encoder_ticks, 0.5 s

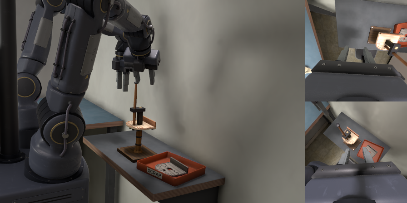R joints 7 5 41 112 -17 41 -4, 409 -29 328, 41 41 -82, 69 -72 -2, 40. L joints -11 21 -12 90 -17 70 6, 472 261 244, 0 1 -100, 0 -100 -1, 46. Torso joints 536. Base. Camera -221 -1086 531, 52 83 -22, 85 -52 6
2131,2100,2520,3327,1855,2519,2005,40,1921,2284,1911,3070,1852,2850,2116,46,536,0,0,2048

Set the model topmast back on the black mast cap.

done
